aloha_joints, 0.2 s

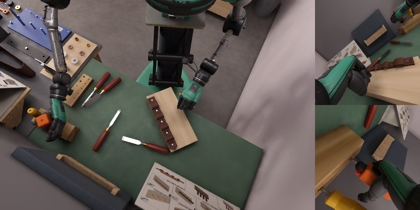R joints 38 73 -65 84 -60 -23 50, 593 -517 972, 74 -66 -11, 64 75 -15, 78, tips 15 0 124, 21 93 126, 4 93 126, -12 94 122, -28 95 107. L joints -9 19 -22 122 16 -37 -3, 434 41 918, 43 -26 -87, -74 45 -50, 0, tips 21 -44 81, 18 -48 124, 6 -44 74, -10 -40 66, -22 -39 60. Torso joints 341. Base. Camera 718 -75 1732, -33 2 -94, -6 100 4
[-0.155, 0.331, -0.390, 2.130, 0.278, -0.640, -0.050, 0.00, 0.021, -0.044, 0.081, 0.018, -0.048, 0.124, 0.006, -0.044, 0.074, -0.010, -0.040, 0.066, -0.022, -0.039, 0.060, 0.670, 1.277, -1.129, 1.474, -1.055, -0.399, 0.874, 0.82, 0.015, 0.000, 0.124, 0.021, 0.093, 0.126, 0.004, 0.093, 0.126, -0.012, 0.094, 0.122, -0.028, 0.095, 0.107, 0.341, 0.000, 0.000, 0.000]

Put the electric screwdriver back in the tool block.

[-0.155, 0.331, -0.390, 2.130, 0.277, -0.640, -0.050, 0.00, 0.021, -0.044, 0.081, 0.017, -0.048, 0.124, 0.006, -0.044, 0.074, -0.009, -0.040, 0.066, -0.022, -0.039, 0.060, 0.663, 1.281, -1.131, 1.490, -1.029, -0.431, 0.858, 0.81, 0.015, 0.001, 0.124, 0.021, 0.094, 0.126, 0.004, 0.093, 0.126, -0.012, 0.094, 0.122, -0.027, 0.095, 0.107, 0.341, 0.000, 0.000, 0.000]
